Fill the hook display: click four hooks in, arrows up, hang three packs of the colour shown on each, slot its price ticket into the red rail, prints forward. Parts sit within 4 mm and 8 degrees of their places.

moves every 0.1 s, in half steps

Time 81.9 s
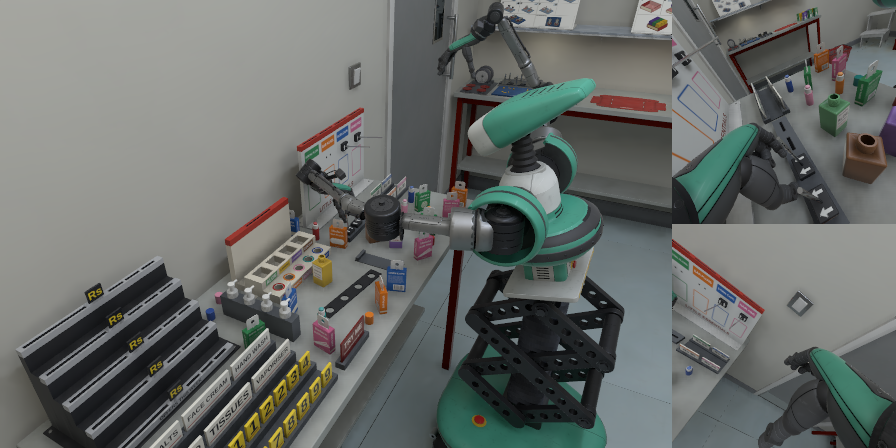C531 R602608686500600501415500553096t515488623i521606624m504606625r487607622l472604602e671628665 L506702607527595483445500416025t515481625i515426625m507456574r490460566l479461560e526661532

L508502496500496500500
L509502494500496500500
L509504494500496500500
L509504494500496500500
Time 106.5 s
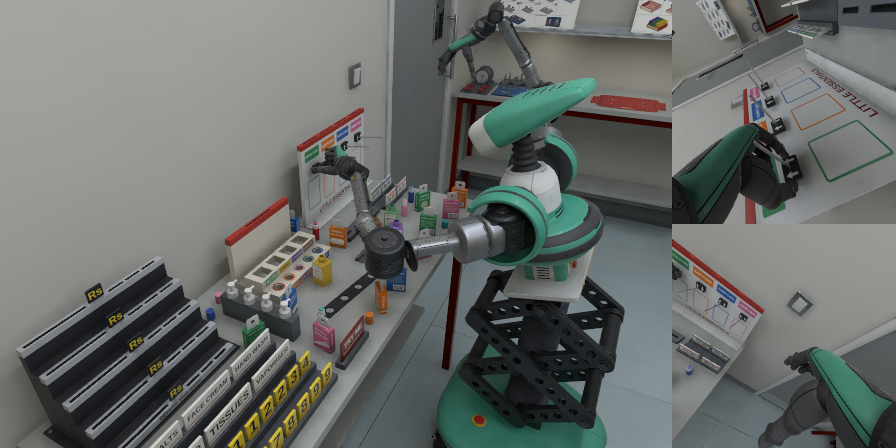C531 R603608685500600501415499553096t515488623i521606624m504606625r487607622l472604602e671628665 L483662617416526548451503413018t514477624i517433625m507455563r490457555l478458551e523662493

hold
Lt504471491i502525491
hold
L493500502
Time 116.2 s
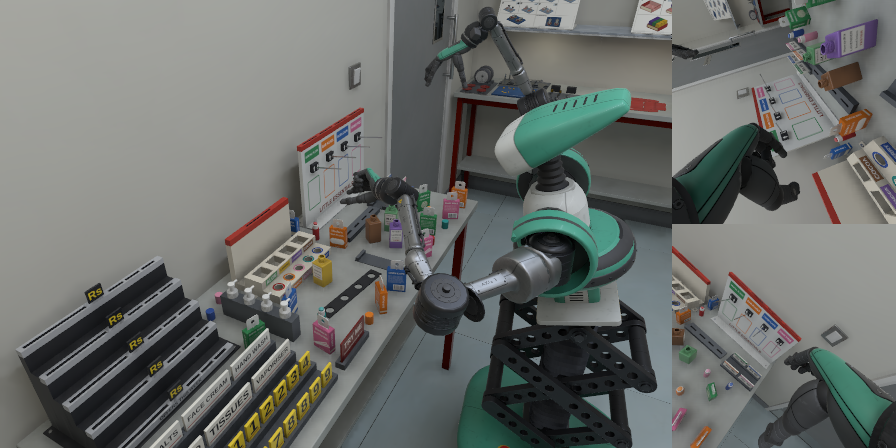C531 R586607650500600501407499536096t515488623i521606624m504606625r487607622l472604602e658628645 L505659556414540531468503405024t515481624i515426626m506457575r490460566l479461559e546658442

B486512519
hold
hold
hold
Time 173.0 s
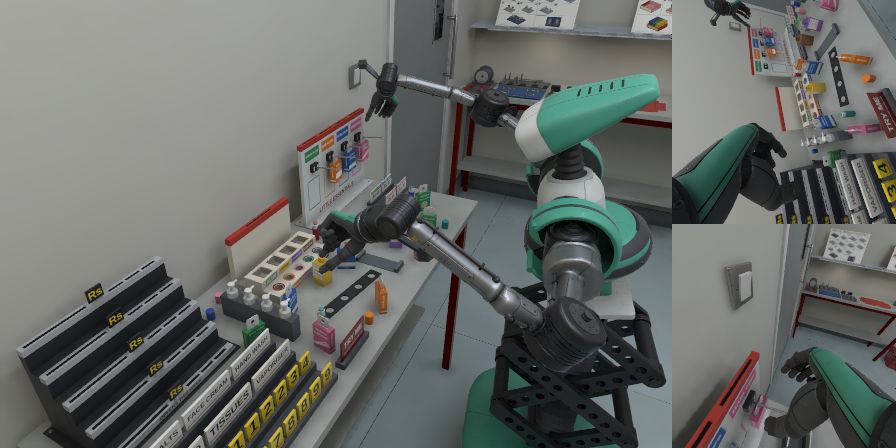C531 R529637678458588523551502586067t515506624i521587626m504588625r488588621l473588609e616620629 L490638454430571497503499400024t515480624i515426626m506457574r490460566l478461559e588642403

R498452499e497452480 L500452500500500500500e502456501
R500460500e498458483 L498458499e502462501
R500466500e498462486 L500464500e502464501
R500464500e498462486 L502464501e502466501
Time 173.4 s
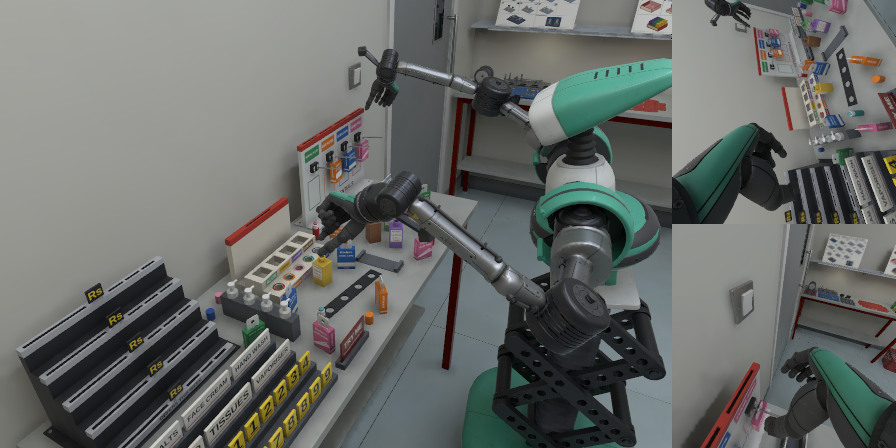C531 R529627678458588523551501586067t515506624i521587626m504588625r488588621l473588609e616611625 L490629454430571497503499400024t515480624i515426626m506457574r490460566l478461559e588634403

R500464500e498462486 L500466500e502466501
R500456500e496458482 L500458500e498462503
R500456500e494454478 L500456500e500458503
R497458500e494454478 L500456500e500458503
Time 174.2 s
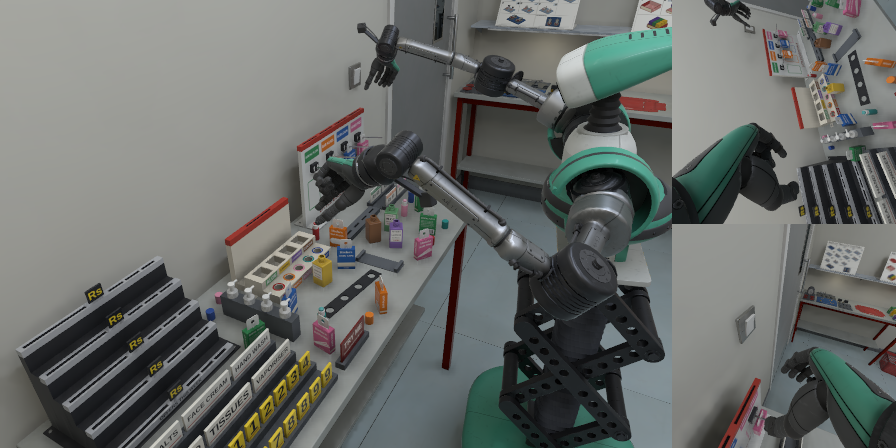C531 R529611678458588523551501586067t515506624i521587626m504588625r488588621l473588609e612593616 L490612455430571497503499400024t515480624i515426626m506457574r490460566l478461559e587617405

R497464500e488458473 L499462502501498498500e499462504
R498474499e491466478 L497474500e500468503
Le498486503
R499498502
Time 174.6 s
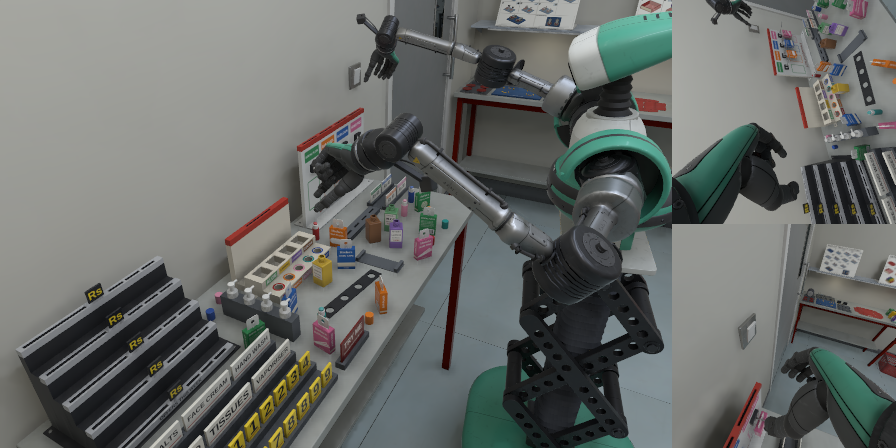C531 R529604678459588523551501586067t515506624i521587626m504588625r488588621l473588609e611586611 L490606455430572497504499400024t515480624i515426626m506457574r490460566l478461559e587611405

R499500502
hold
R502496501500500500500
hold
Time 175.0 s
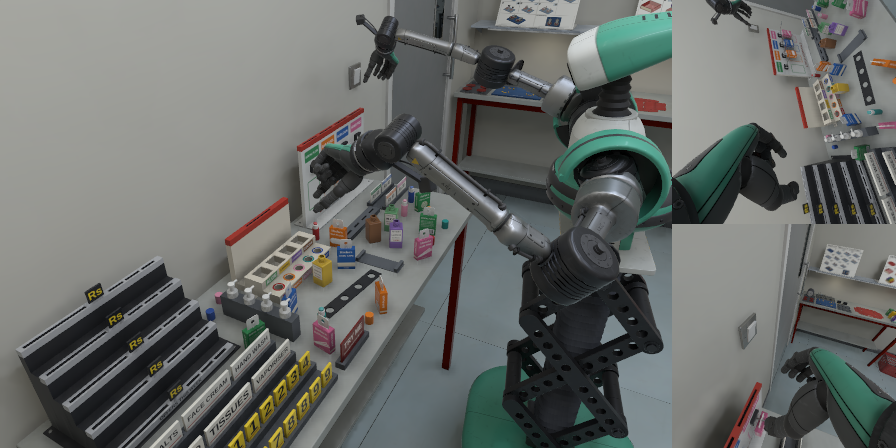C531 R528605678459588523551501586067t515506624i521587626m504588625r488588621l473588609e610586611 L489606455430572497504499400024t515480624i515426626m506457574r490460566l478461559e587612406

B502502500
B508508500
B517516500
B525524500
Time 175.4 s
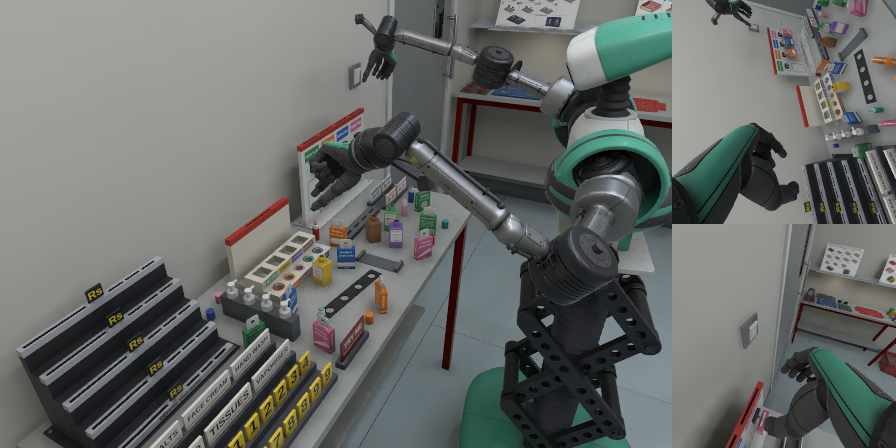C531 R526605677458588523551502586067t515506624i521587626m504588625r488588621l473588609e606587609 L487605454430571496504499400024t515480624i515426626m506457574r490460566l478461559e583612404

B529527500
B528526501
B522521501
R512496504500500500500 B512512500
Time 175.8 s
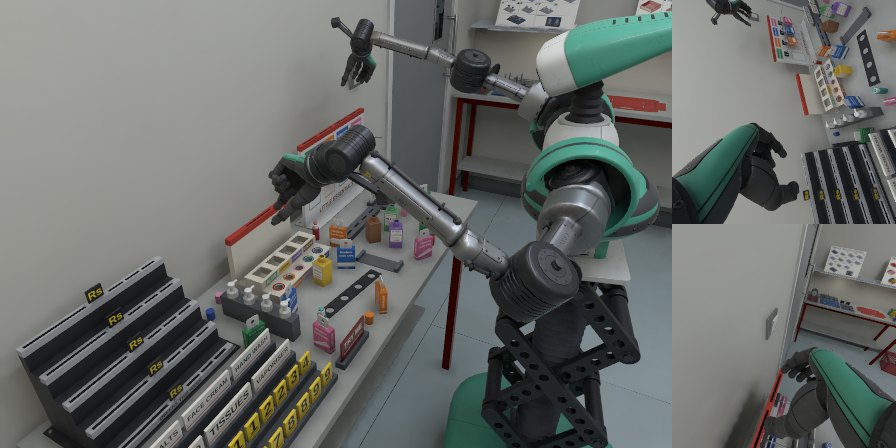C531 R508605669459588523551501586067t515506624i521587626m504588625r488588621l473588609e592587602 L470607446431572497504499400024t515480624i515426626m506457574r490460566l478461559e569612398

hold
hold
hold
hold
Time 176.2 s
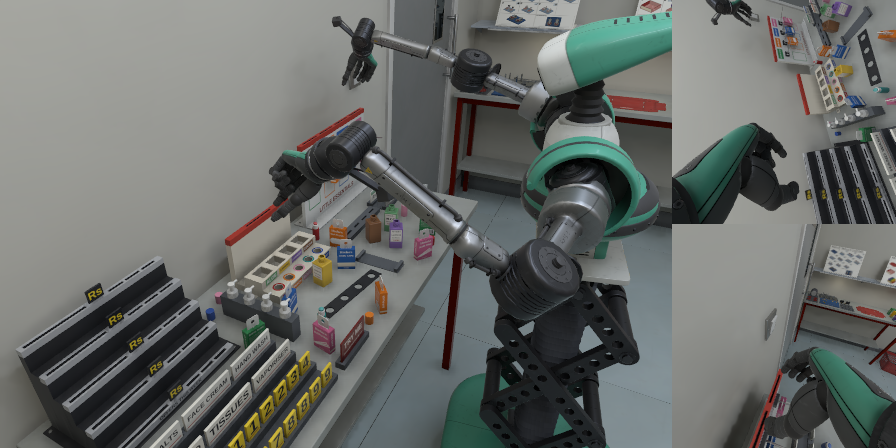C531 R510604670459588523551501586067t515506624i521587626m504588625r488588621l473588609e591586602 L471605447430571497504499400024t515480624i515426626m506457574r490460566l478461559e568612397

hold
hold
hold
hold
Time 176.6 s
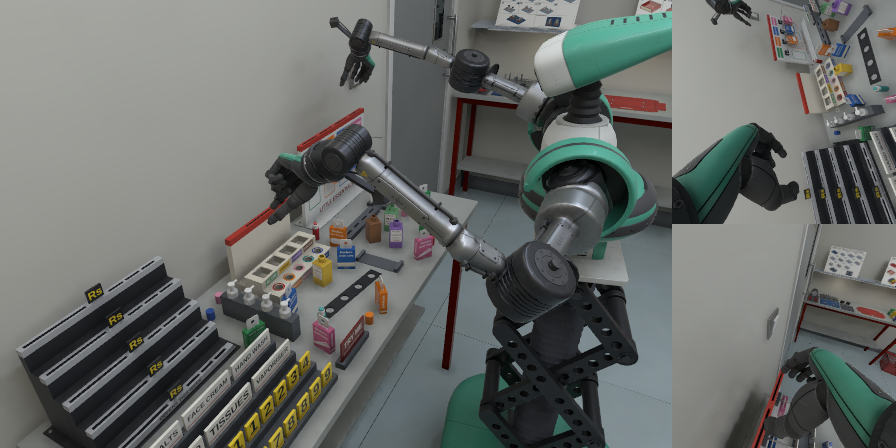C531 R508605669459588523551501586067t515506624i521587626m504588625r488588621l473588609e591586602 L470606446430572496504499400024t515480624i515426626m506457574r490460566l478461559e568612397

hold
hold
R501504488500502500500t500497500i500503500m500503500r500504500l499505498
R508512476t500491500i500509500m500508500r500509500l499508497
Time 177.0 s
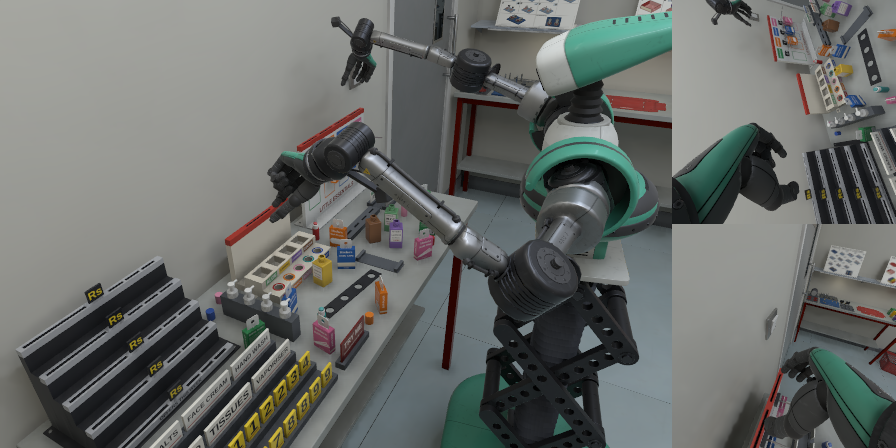C531 R509605669459588523551501586067t515506624i521588626m504588625r488588621l473588609e592586604 L471606446430572496504499400024t515480624i515426626m506457574r490460566l478461559e568612397

R521522456500506500500t500492500m500508500
R532532439500510500500l499507497
R539540419500512500500
R541546406500512500500
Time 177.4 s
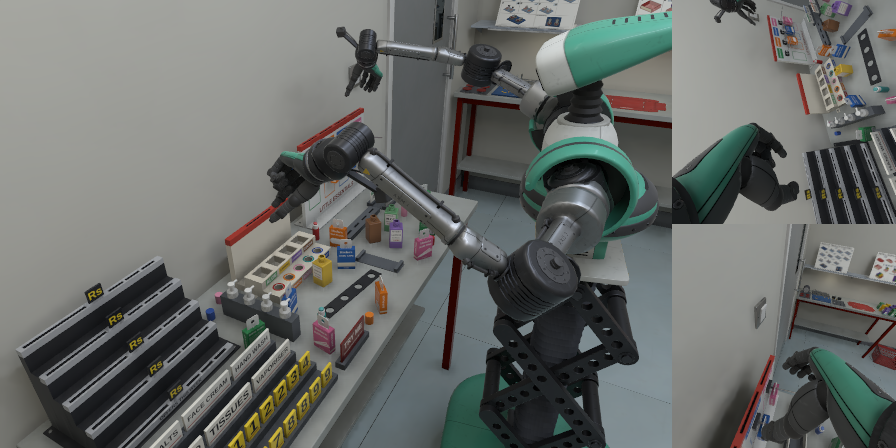C531 R515611657460588526556501583084t515497624i521596626m504596625r488597621l473594607e603586614 L471606446430572496504499400024t515480624i515426626m506457574r490460566l478461559e568612397

R542548399501514498500
R542548399501514498500e520498513
R542546401500514500500e512482501
R542546401498514499500e507468490
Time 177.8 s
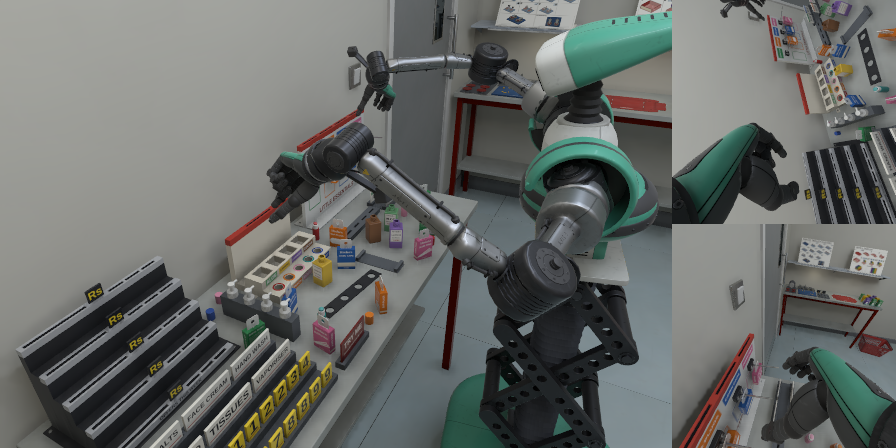C531 R523621637462587531564500577084t515497624i521596626m504596625r488597621l473594607e608585618 L470606446430572497504499400024t515480624i515426626m506457574r490460566l478461559e568612397

R543548400498514499500e496466482
R542548401500514500500e492460474
R542548401500514500500e483466469
R542548401500514497500e477474467
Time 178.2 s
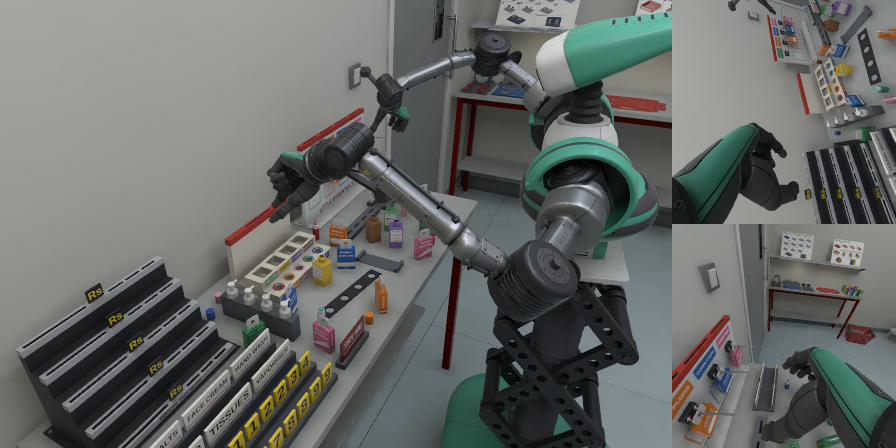C531 R533632617464587535571501571084t515497624i521596626m504596625r488597621l473594607e607578614 L471606446430572496504499400024t515480624i515426626m506457574r490460566l478461559e568612397

R542548401500514497500e471482465
R541548400500516500500e466484459
R541546400500516500500e462486454
R541546400500514500500e459496454
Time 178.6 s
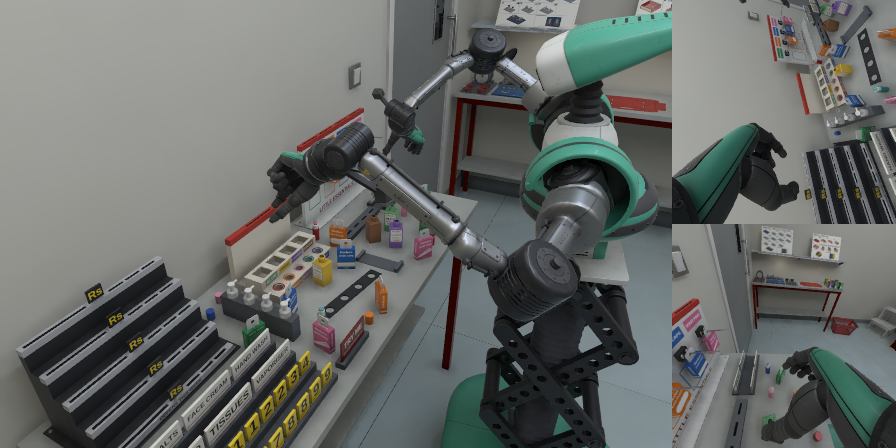C531 R542642596468586539578500563084t515497624i521596626m504596625r488597621l473594607e600574606 L471606446430572496504499400024t515480624i515426626m506457574r490460566l478461559e568612397

R541548400500514500500e457498447
R538550401500514500500e456496439
R539548402500514500500
R539548399500514500500
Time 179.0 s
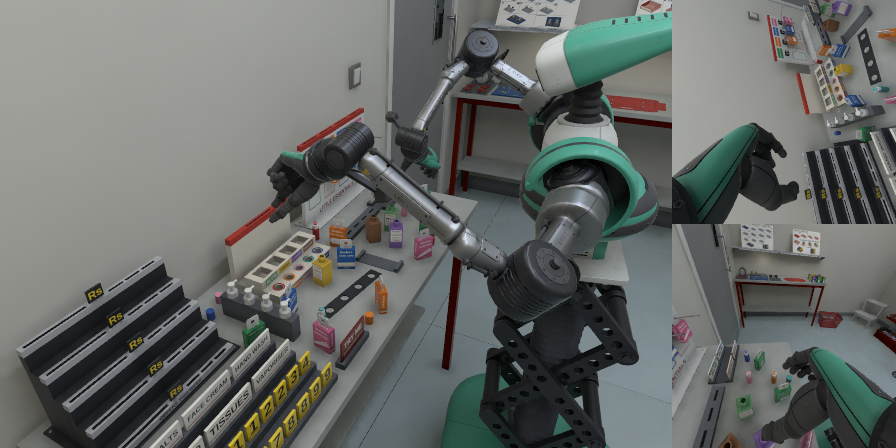C531 R550652576472586543584500555084t515497624i521596626m504596625r488597621l473594607e592574594 L471606446430572496504499400024t515480624i515426626m506457574r490460566l478461559e568612397

R541548400500514500500
R539548402500514500500
R538550403500512500500
R535552411500512500500
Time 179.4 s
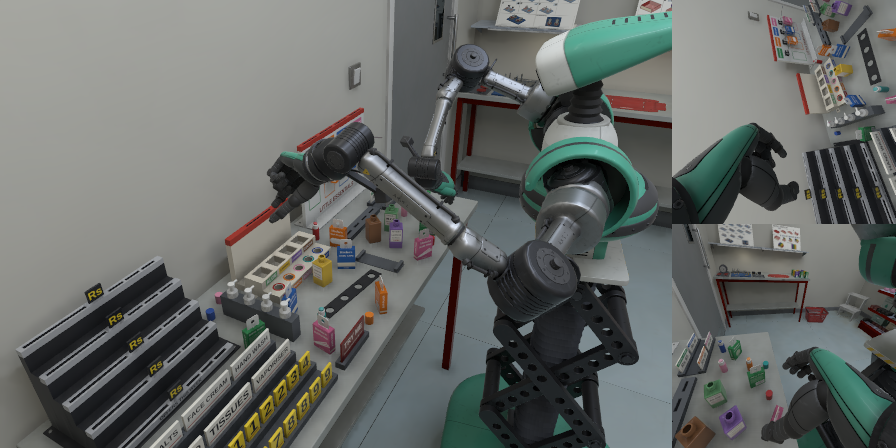C531 R559662557476586546589500546084t515497624i521596626m504596625r488597621l473594607e583581582 L471606446430572496504499400024t515480624i515426626m506457574r490460566l478461559e568612397

R525556434500510500500e467558460
R515562461498508499500e474572488
R502564494e485564504
R494558515499502502500e492542507
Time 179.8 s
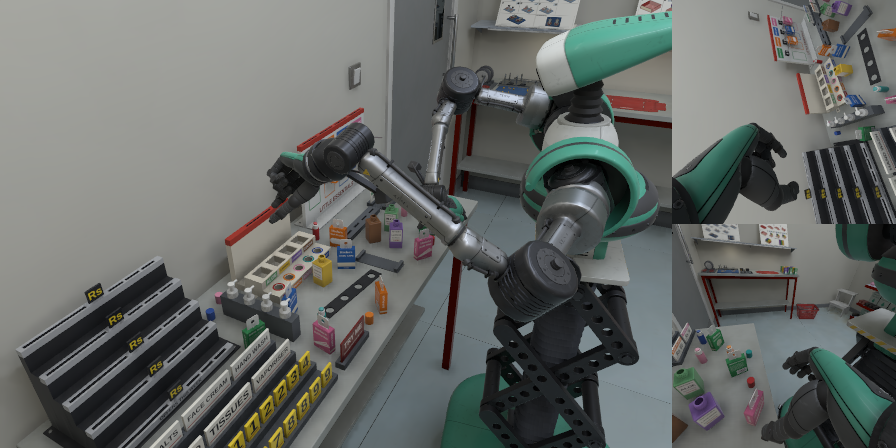C531 R563675548479586547591499541084t515497624i521596626m504596625r488597621l473594607e577594577 L471606446430572496504499400024t515480624i515426626m506457574r490460566l478461559e568612397

R493544520
R495526514
R498512506
hold
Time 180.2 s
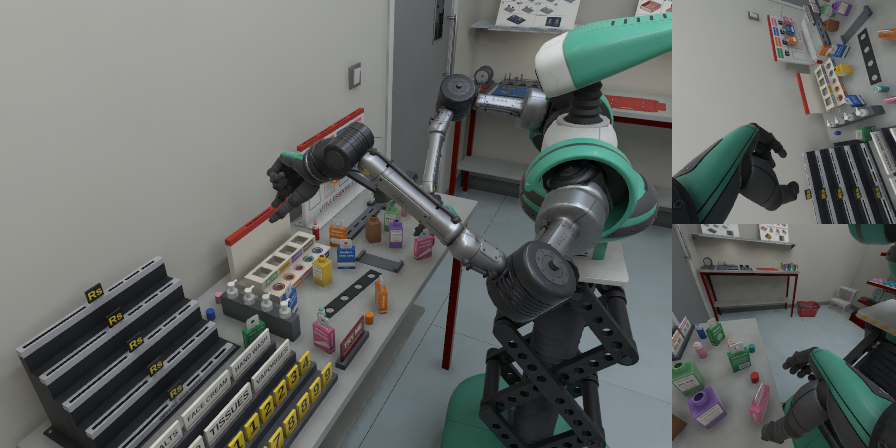C531 R562682551479586547591500540084t515497624i521596626m504596625r488597621l473594607e577598578 L470606446430572496504499400024t515480624i515426626m506457574r490460566l478461559e568612397

hold
hold
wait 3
R494518515498498499500t500505500i500496500m500494500r500494500l500493502
R487540530t500511500i500490500m500489500r500488500l500488502
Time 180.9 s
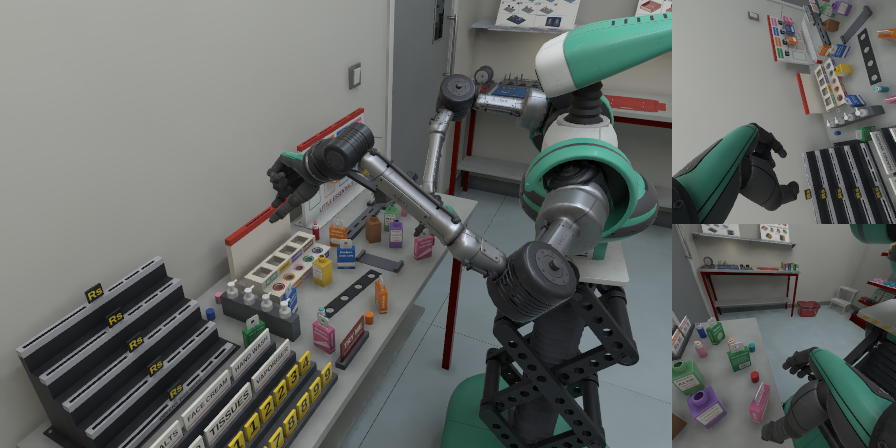C531 R562682551479586547591500541084t515497624i521596626m504596625r488596621l473593608e577598578 L471606446430572496504499400024t515480624i515426626m506457574r490460566l478461559e568612397

R484556541497498500500t500511500i500489500m500488500r500488500l500487501
R484560541t500511500i500490500m500488500r500488500
R489546532t500511500i500490500m500488500r500488500l499499499
R494528518500498500500t500510500i500489500m500495500r500495500l500498500e501526508
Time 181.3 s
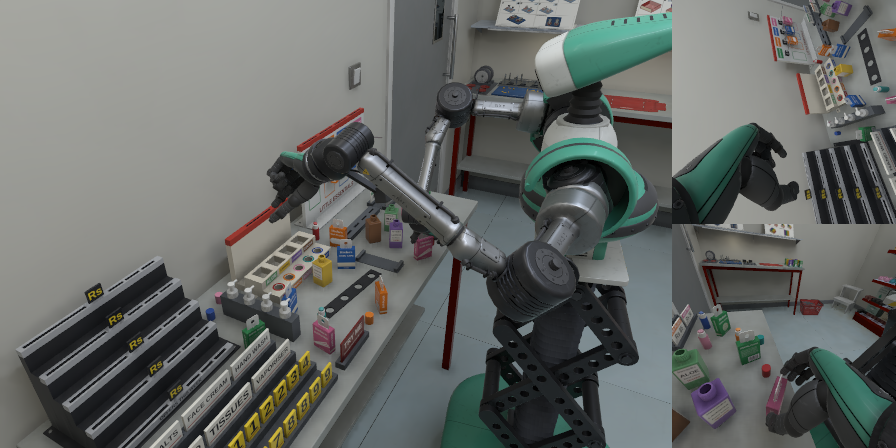C531 R558694559479586546591500542053t515512625i521582626m504579625r488579622l473579609e577604581 L470606446430572496504499400024t515480624i515426626m506457574r490460566l478461559e568612397

R498514506t500503500i500495500m500495500r500495500e503524512
R500510500t500500499i500499500m501500500r500496500l500496500e503522510
R500508500t500504499i500497499m500499500
Rt500510499i500495499m500499500
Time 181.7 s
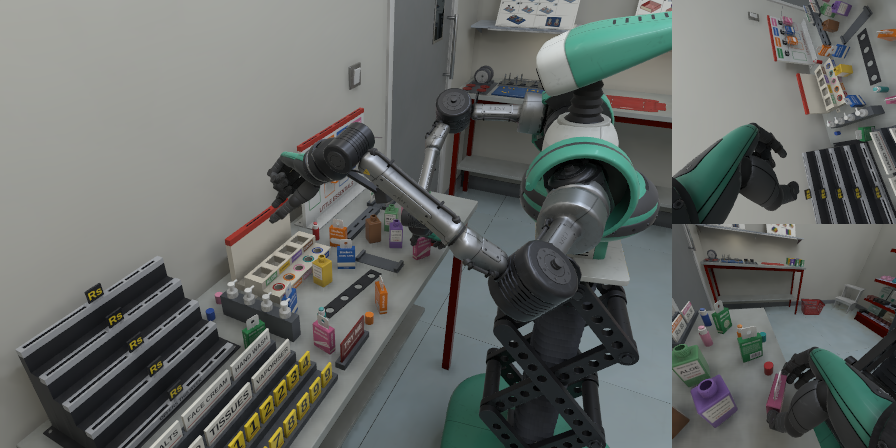C531 R557697560478586546591500542048t515514624i521578626m504576625r488573622l472576609e577608582 L471606446430572496504499400024t515480624i515426626m506457574r490460566l478461559e568612397

Rt500511499m500498499
Rt501511499i500492499m500496499r500499500l500498500
R502498501t501511499m500496499r500498500l500497500
R502494501
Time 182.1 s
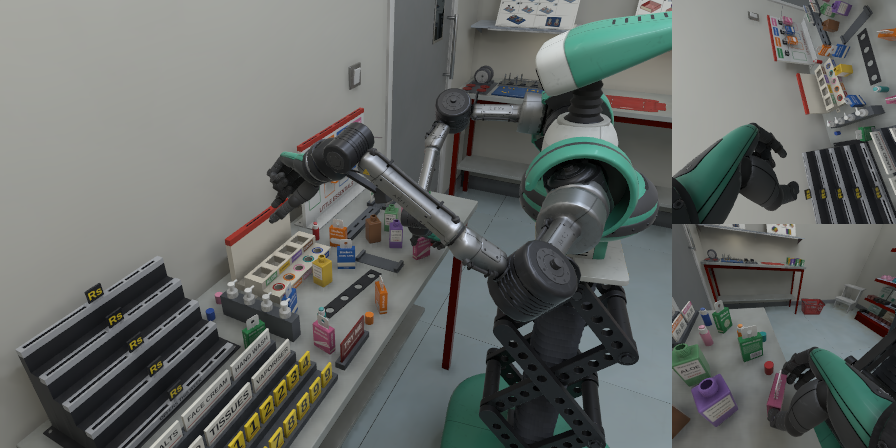C531 R557697560478586546591501543046t515516624i521578625m504576625r488572622l472574609e577608582 L471606446430572496504499400024t515480624i515426626m506457574r490460566l478461559e568612397

R500486500
R500466500
R500444500
R499422502
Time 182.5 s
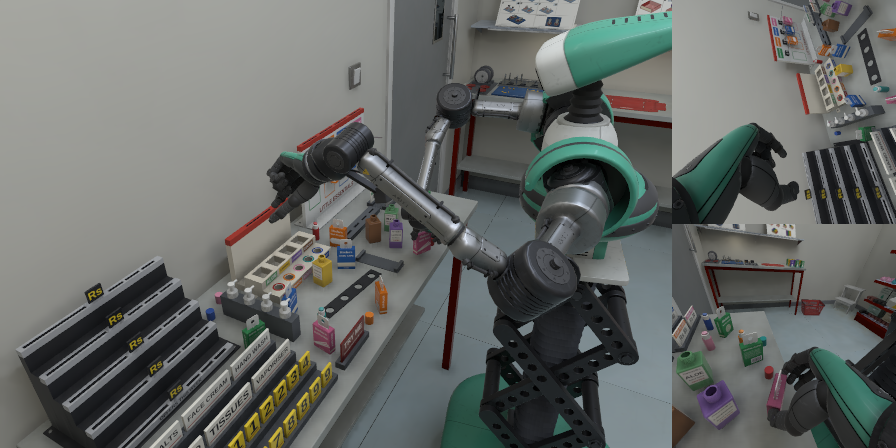C531 R557690560478586545590501543046t515516624i521578625m504576625r488571621l472572609e578604584 L470606446430572496504499400024t515480624i515426626m506457574r490460566l478461559e568612397

R499408504
R499410517500498500500
R497422533500496500500
R495446559500492500500
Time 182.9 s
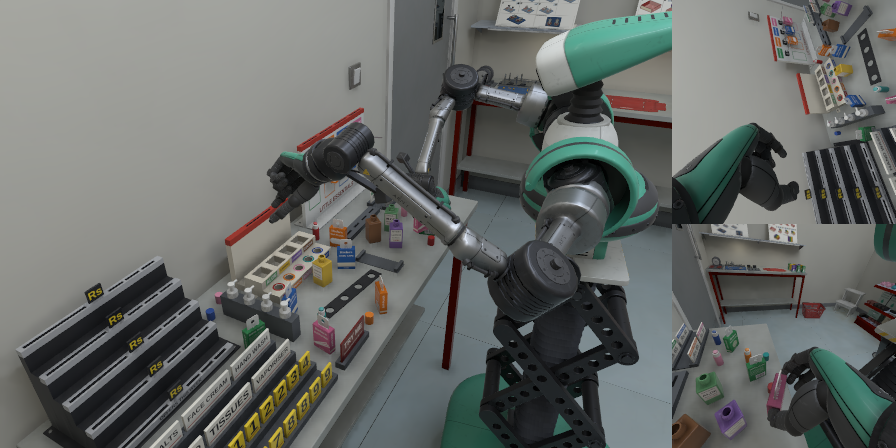C531 R557672563477586545590501544046t515516624i521578625m504576625r488571621l472572609e582593590 L471606446430572497504499400024t515480624i515426626m506457574r490460566l478461559e568612397

R495466582501488498500e539446542
R495484599501486498500e543448543
R492490607500484500500
R492494610500484500500
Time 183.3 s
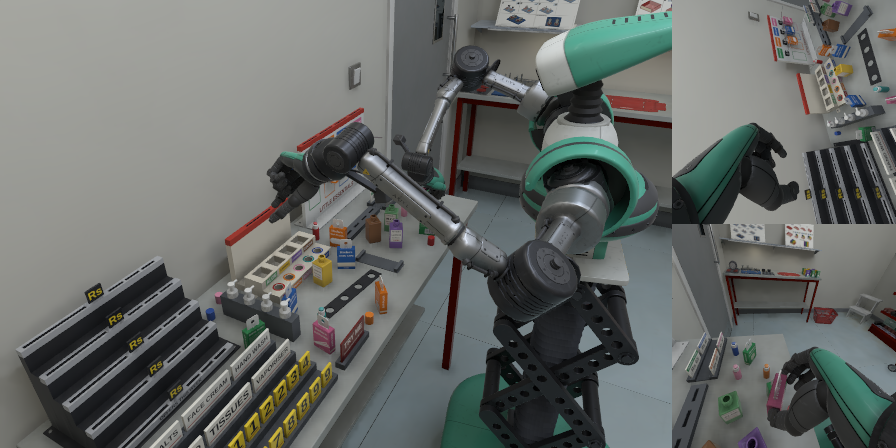C531 R555667582473586542585501553046t515516624i521578625m504576625r488571621l472572609e591584600 L470606446430572497504499400024t515480624i515426626m506457574r490460566l478461559e568612397

R492494610500484500500
R492494610500482500500e560498560
R492494610502482501500
R495494609502484501500
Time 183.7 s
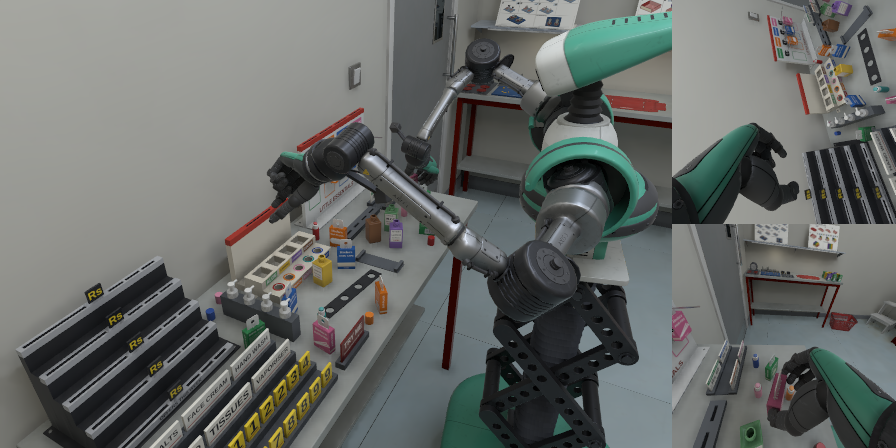C531 R553666602468587539578501562046t515516624i521578625m504576625r488571621l472572609e603582613 L471606446430572497504499400024t515480624i515426626m506457574r490460566l478461559e568612397

R492492610500484500500e568520556
R491494608500482500500e577540564
R491496611502482501500e578554559
R491496611502482501500e575558550
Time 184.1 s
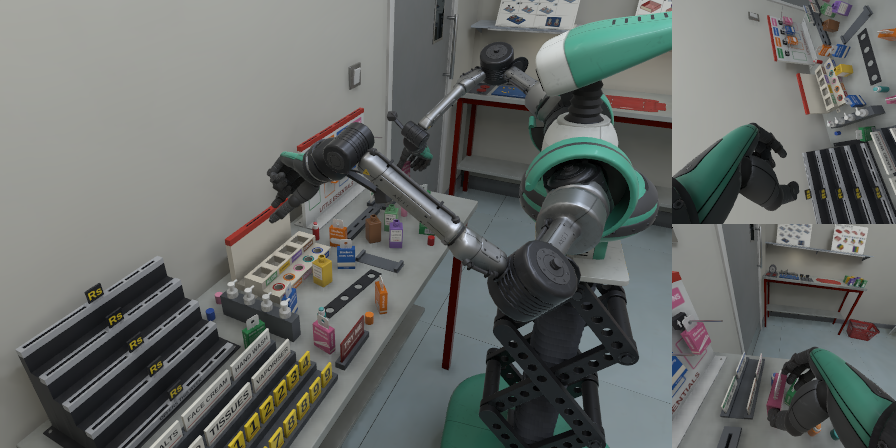C531 R551665628463586534569501572046t515516624i521578625m504576625r488571621l472572609e618589625 L471606446430572497504499400024t515480624i515426626m506457574r490460566l478461559e568612397

R491494611502484501500e571552539
R491492611502484501500e565546530
R491494611502484501500e556544522
R488494609502484501500
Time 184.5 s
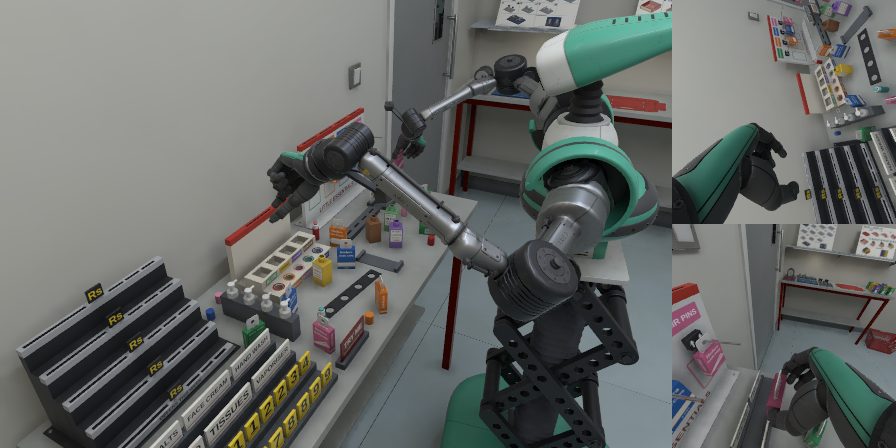C531 R548663650459586530560500580046t515516624i521578625m504576625r488571621l472572609e631599632 L471606446430572497504499400024t515480624i515426626m506457574r490460566l478461559e568612397

R484498601502486501500 L500500500
R475498582500488503500
R470500563
R471502538502496501500
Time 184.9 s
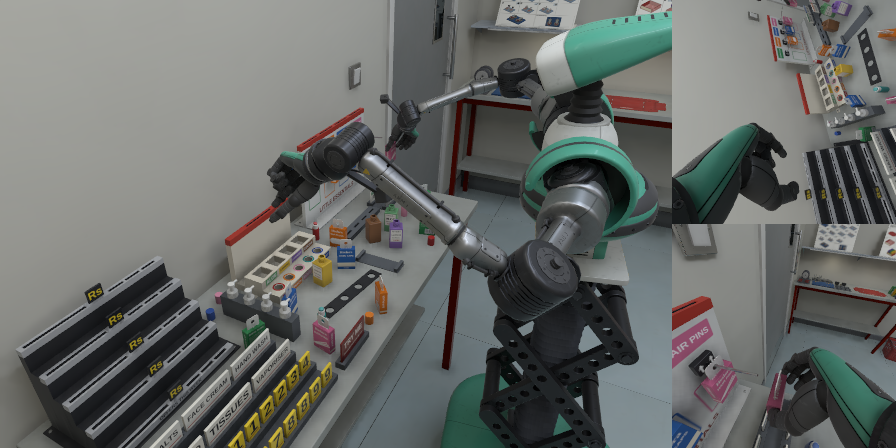C531 R544663668457586527553501585046t515516624i521578625m504576625r488571621l472572609e633601633 L471606446430572496504499400024t515480624i515426626m506457574r490460566l478461559e568612397

R478502519
R490500507
hold
hold
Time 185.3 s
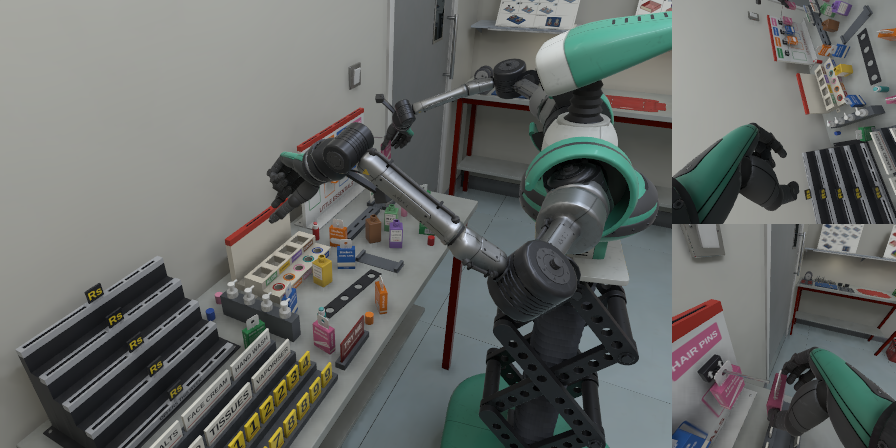C531 R541663670456586527552500585046t515516624i521578625m504576625r488571621l472572609e630601632 L470606446430572496504499400024t515480624i515426626m506457574r490460566l478461559e568612397

hold
R498500499
hold
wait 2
R497498500502504501500
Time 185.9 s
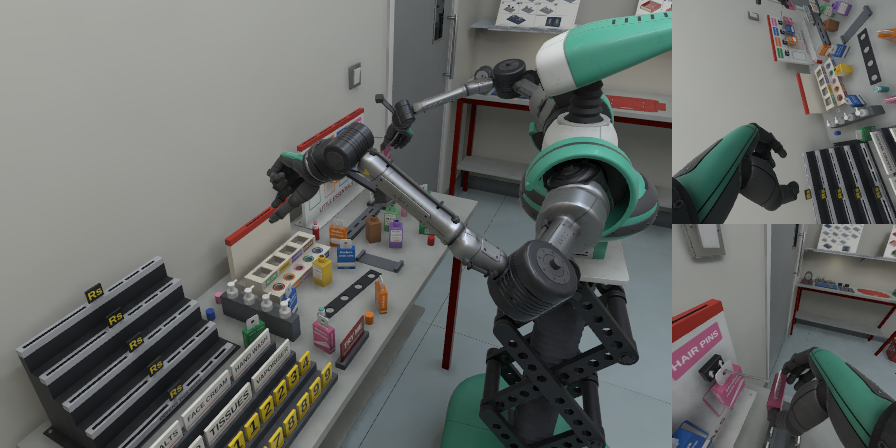C531 R541663670456586527552500585046t515516624i521578625m504576625r488571621l472572609e630601632 L470606446430572496504499400024t515480624i515426626m506457574r490460566l478461559e568612397

R494498501500506503500
R486498505500508503500
R477500510503508502500
R464502518503506502500
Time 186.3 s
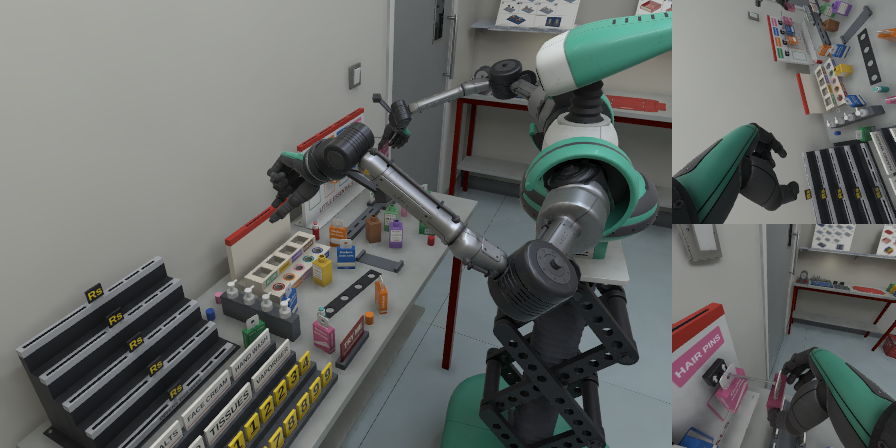C531 R539663671456585529556500583046t515516624i521578625m504576625r488571621l472572609e626601631 L471606446430572496504499400024t515480624i515426626m506457574r490460566l478461559e568612397

R453504525
R449506527
R452506527
R467504520
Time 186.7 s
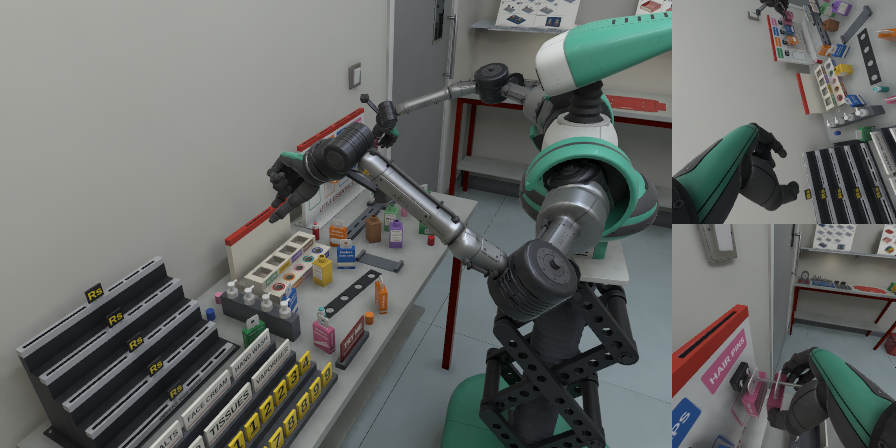C531 R528664677456584531558500582046t515516624i521578625m504576625r488571621l472572609e615603627 L470606446430572496504499400024t515480624i515426626m506457574r490460566l478461559e568612397

R483502512
hold
R500500500
R500502500
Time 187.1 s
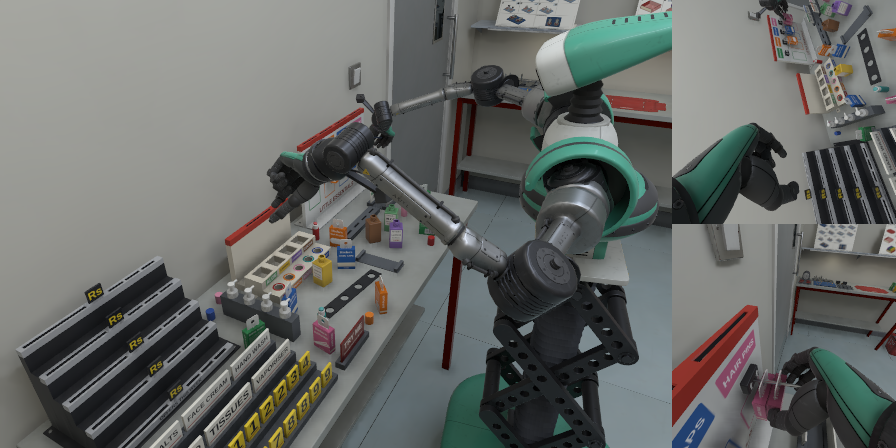C531 R526665678456584531557500582046t515516624i521578625m504576625r488571621l472572609e613604625 L471606446430572496504499400024t515480624i515426626m506457574r490460566l478461559e568612397

R500504500
hold
hold
hold
R500500500t501506500i499496500m500498500
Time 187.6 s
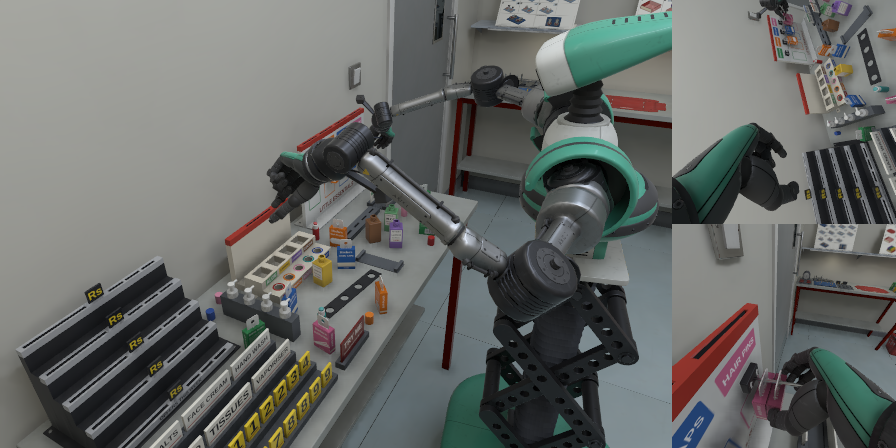C531 R526666678456584531557500582046t515516624i521578625m504576625r488571621l472572609e612604625 L470606446430572496504499400024t515480624i515426626m506457574r490460566l478461559e568612397

R500502500t500501500i500500501m500499500
Rt500499500i500501500m500501500r500501500l500501500
Rt500498500i500501500m500502500r500502500l500502500
R500502500t500498500i500502500m500503500r500503500l500503500
